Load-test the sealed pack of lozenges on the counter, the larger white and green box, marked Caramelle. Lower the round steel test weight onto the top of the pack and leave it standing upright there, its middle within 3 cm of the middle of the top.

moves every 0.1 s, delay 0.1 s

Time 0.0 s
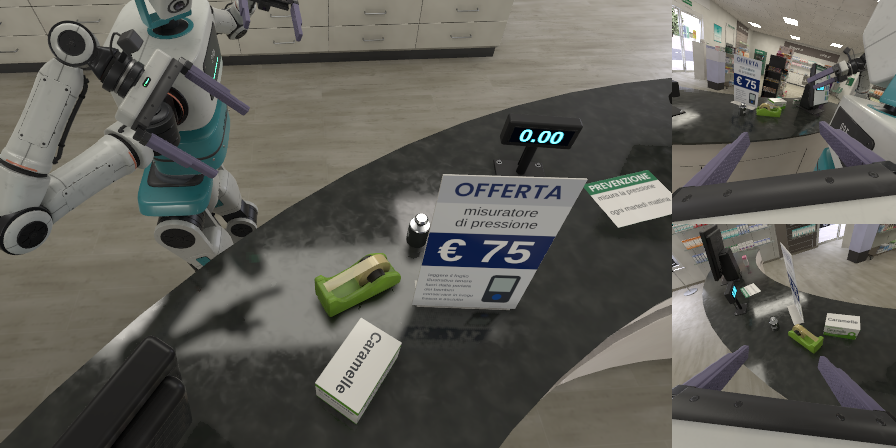C552 R453629397576564492467527410128e369637357 L461640514518521404411462475128e413685610

hold
R503501500500500501500
R508502500499499502495
R518504501498498504500
R528507501498498506495
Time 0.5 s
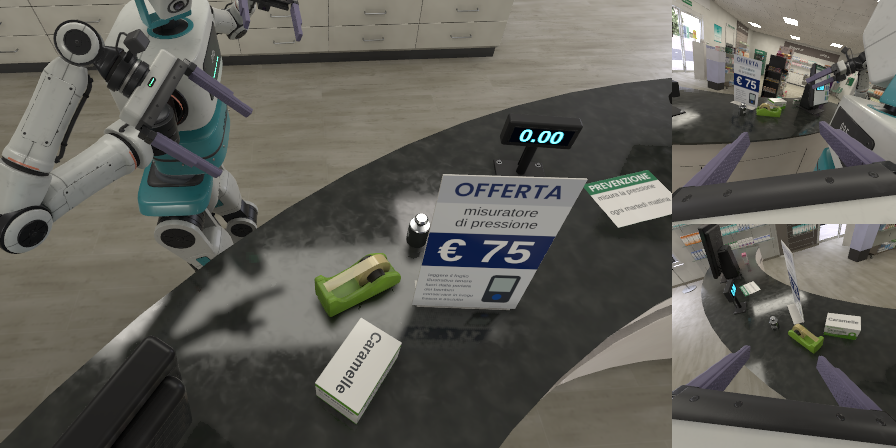C552 R457630397574566492468525409123e371633356 L461640514518521404411462475128e413685610

R537509501497497507500
R544511502497496508496
R547513502497496509500
R547515503496496508495
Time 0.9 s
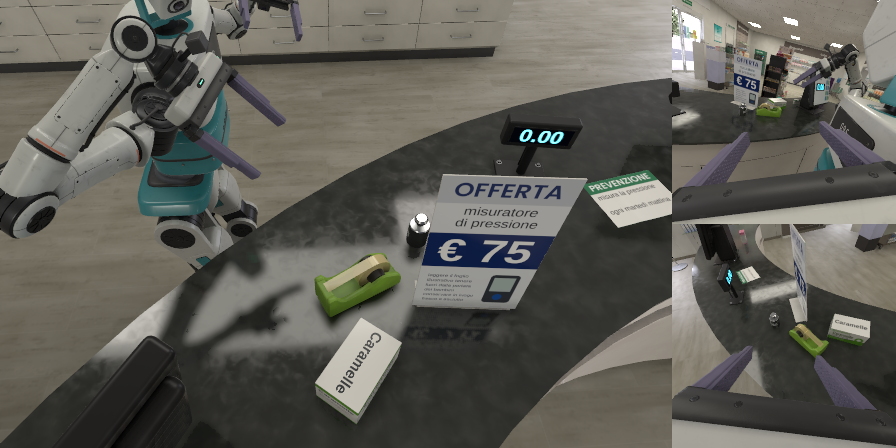C552 R475635397565576492469516406114e383618355 L461640514518521404411462475128e413685610

R546516503496497507500
R546517503497497507495
R546519504498497507500
R545520504497496506495
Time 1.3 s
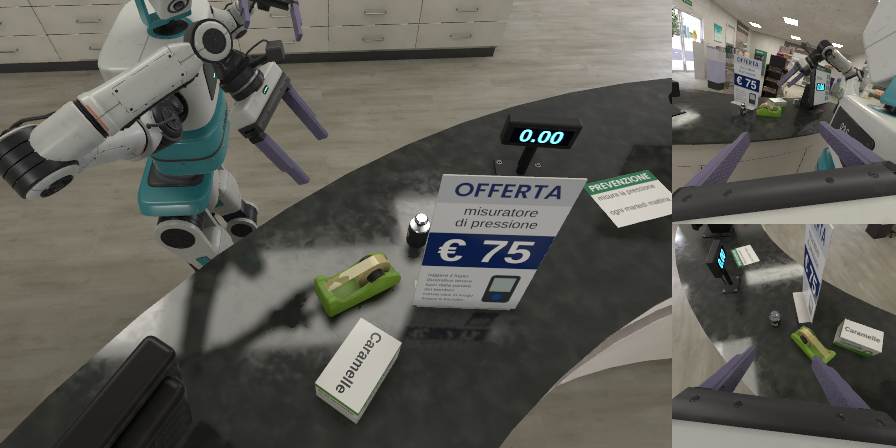C552 R495643399555583491472508404104e398601361 L461640514518521404411462475128e413685610

R544521504497497505500
R543522504498497504496
R543525504499497504500
R542527503499498503495
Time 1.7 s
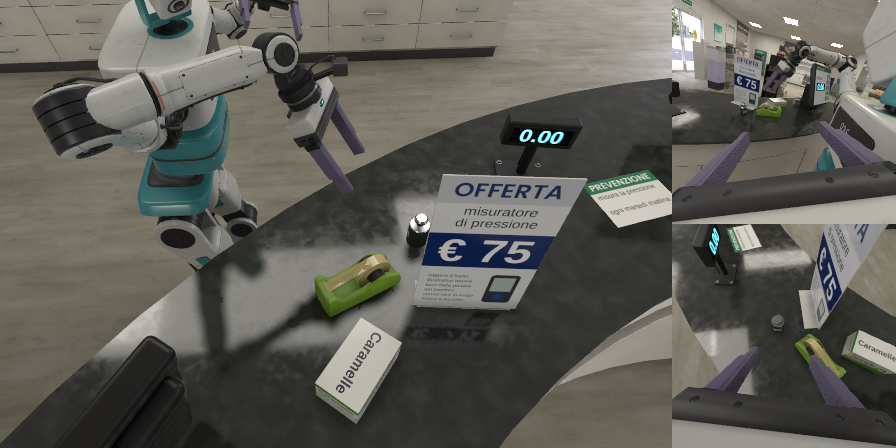C552 R513654400548587490476502403095e417592368 L461640514518521404411462475128e413685610

R541529502499498502500
R539530502499499501500e540507509
R536533501e538514505
R533535500e533515504
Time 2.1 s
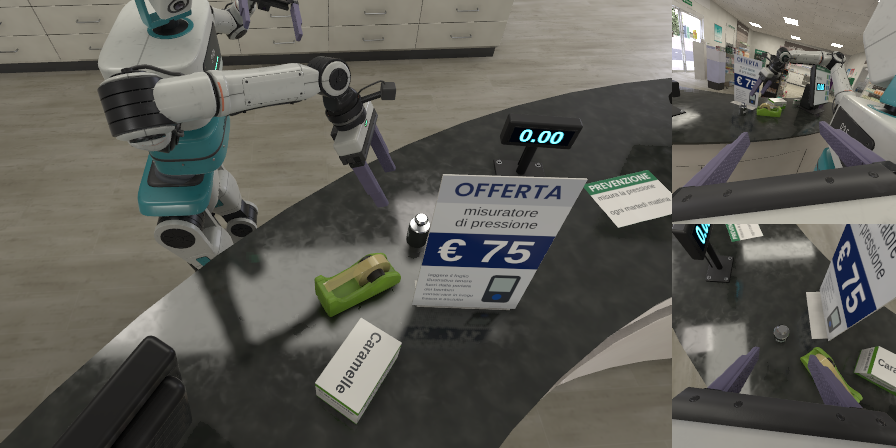C552 R530668401544589489477500403090e435594373 L461640514518521404411462475128e413685610

R528532500e528518501
R521528500e521517499
R514521498
R508513499
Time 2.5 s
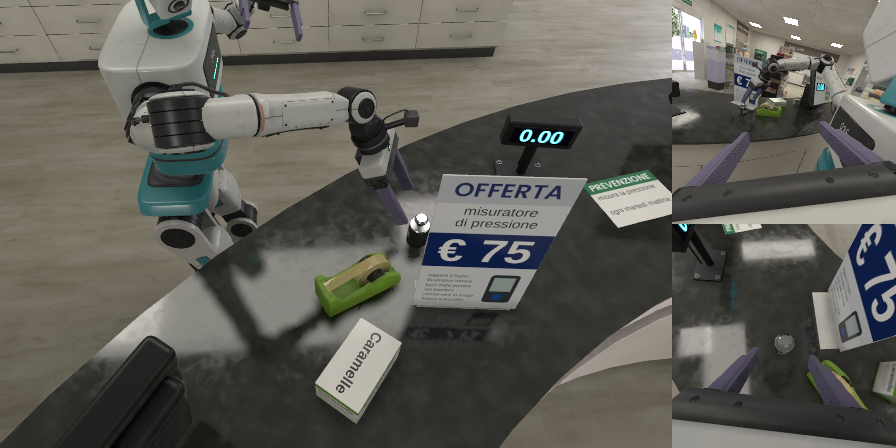C552 R539680401545589489477500403090e445601374 L461640514518521404411462475128e413685610

R504506500
hold
hold
R501501500
R503506499
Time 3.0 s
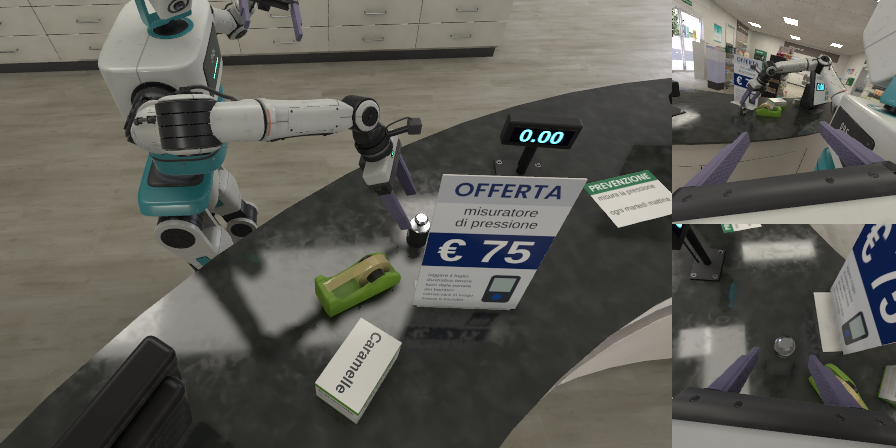C552 R540682401545588489477500403090e446601375 L461640514518521404411462475128e413685610

R507513498
R512523498
R515531497
R515533497
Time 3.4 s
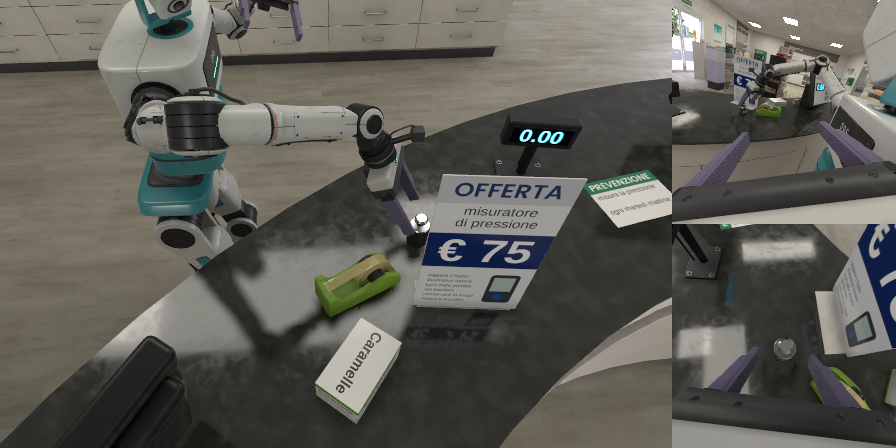C552 R544690400545589489477500403090e452605377 L461640514518521404411462475128e413685610

R514530496
R511524497
R509519498500499499460
R506513499500499500460
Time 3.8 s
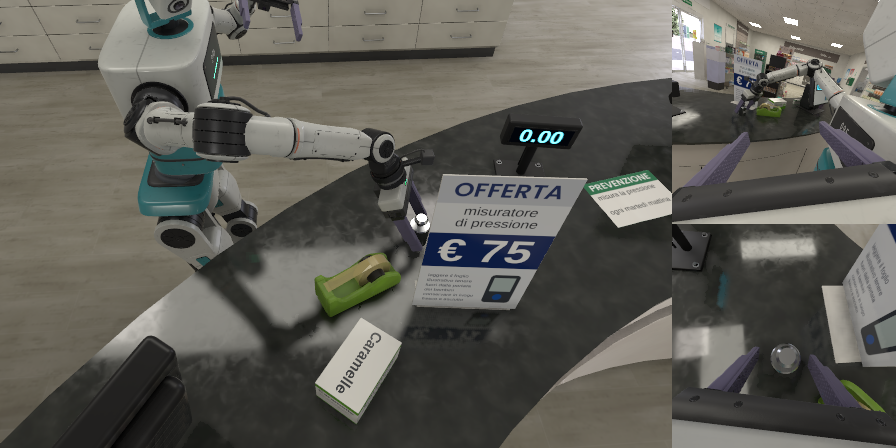C552 R550702399545589489477500403090e458610379 L461640514518521404411462475128e413685610

R503508499500500500460
R502503500
hold
R500500500500500500460
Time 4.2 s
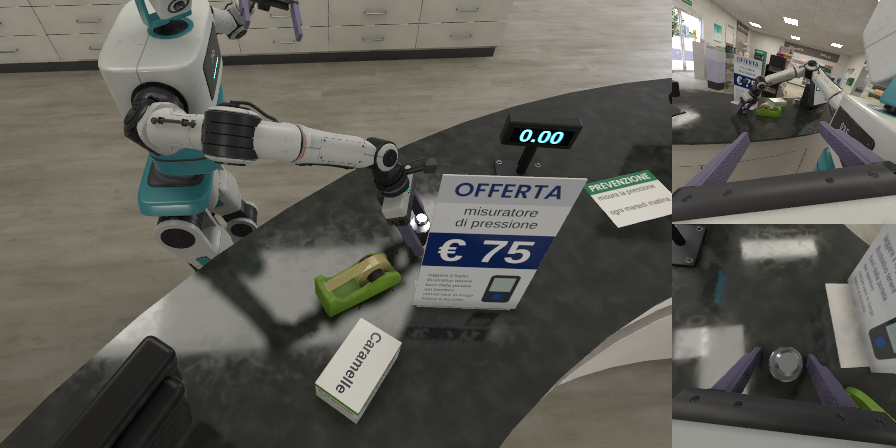C552 R551705398546588489477500403052e459611380 L461640514518521404411462475128e413685610

R500500500500500500460
R500500501500500500460
R500500501500500500460
R500499501500500500490
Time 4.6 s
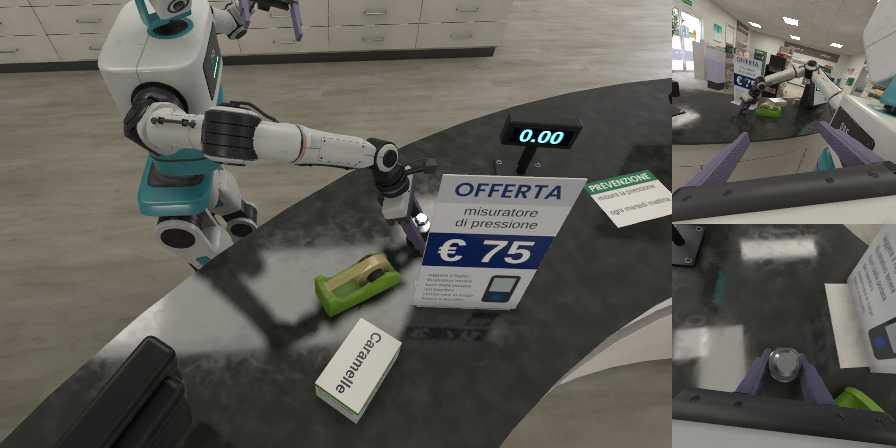C552 R551705398546588489477500403048e459611380 L461640514518521404411462475128e413685610

R500499501500500500490
R500499501500500500490
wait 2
R500494501
R499486501
R499471501
R497458500500499499500
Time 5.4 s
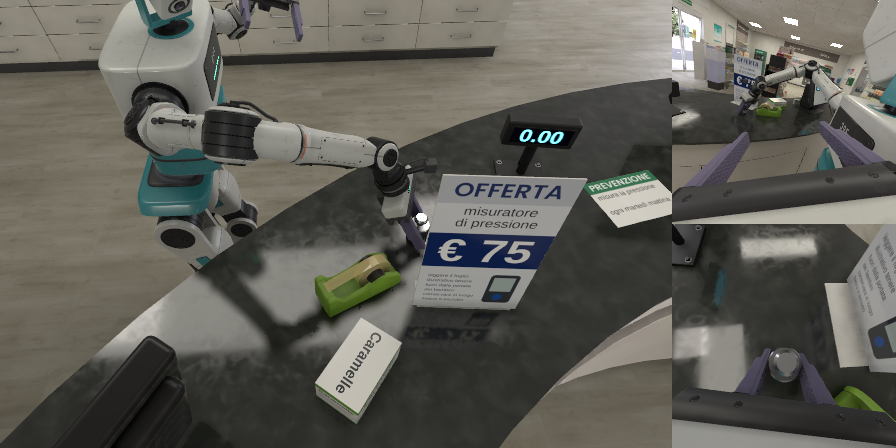C552 R551702398545589489477500403048e457609379 L461640513518521404411462475128e414685610

R491448497e480487489
R486447491500501500500
R480453480500504500500
R474464470500506500500
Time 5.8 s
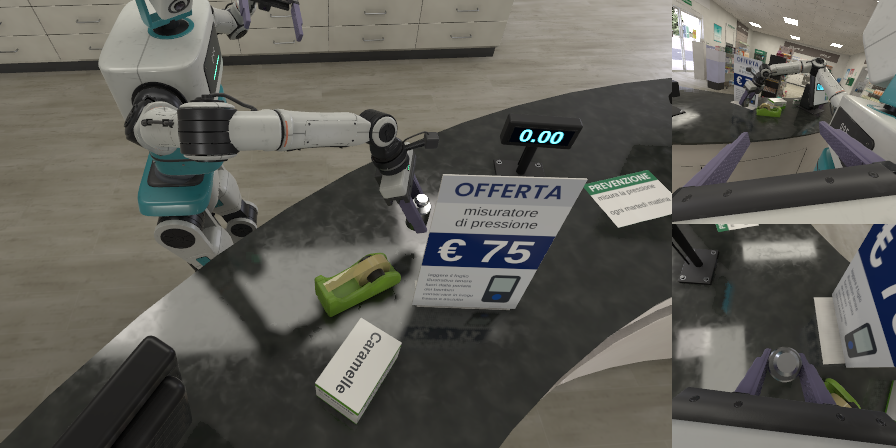C552 R547682395545589489477500403048e447603374 L461640514518521404411462475128e414685610

R471475461500509499500
R472483455500511499500
R473489452499512500500
R474493451499514501500
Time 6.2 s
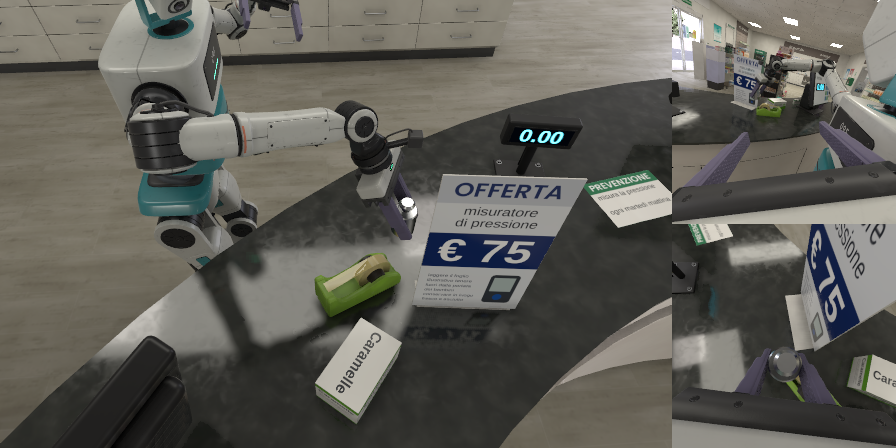C552 R535674378544588484464501407048e433604364 L461640513518521404411462476128e413685610

R476495450500515500500e478513483
R477496449500515500500
R478498449499514500500
R479499449499513500500
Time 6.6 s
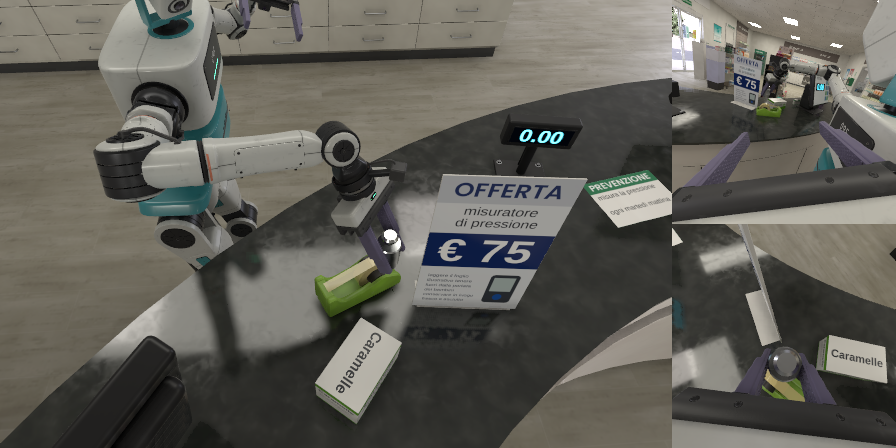C552 R525673356539589475445501417048e424610357 L461640513518521404411462475128e413685610

R481499449499512500500
R482500448499510500500
R484502449499507500500
R486503452499504500500
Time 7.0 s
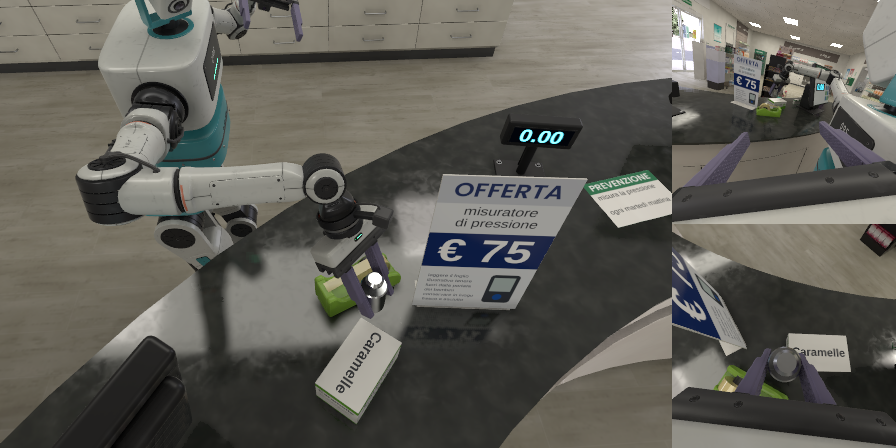C552 R517675334534589469432500426048e418618353 L461640513518521404411462475128e413685610

R489504460499503500500
R492505469
R496505481
R498503491
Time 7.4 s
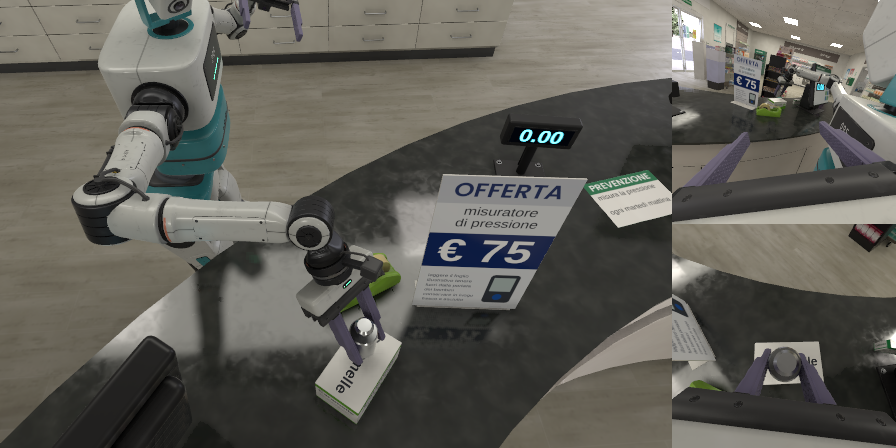C552 R513679317533589468430500429048e416623351 L461640513518521404411462475128e413685610

R499500498
hold
hold
hold
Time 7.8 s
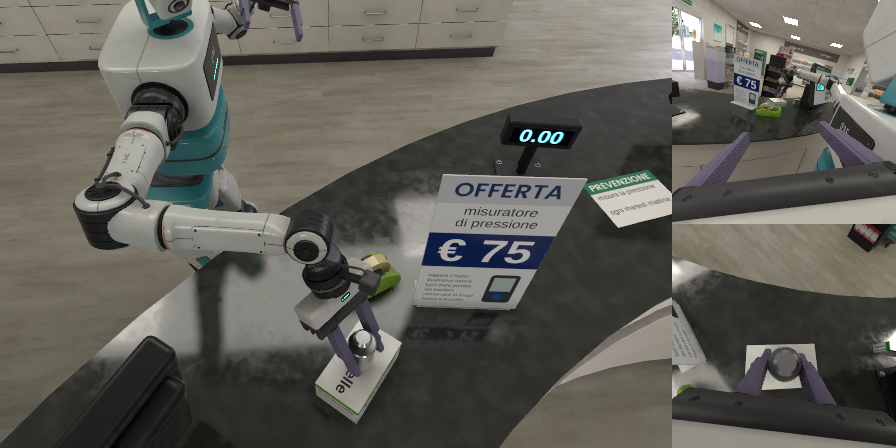C552 R513680316533588467430500429048e416624351 L461640513518521404411462475128e413685610

hold
hold
R499495502
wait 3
R499501501e500507498
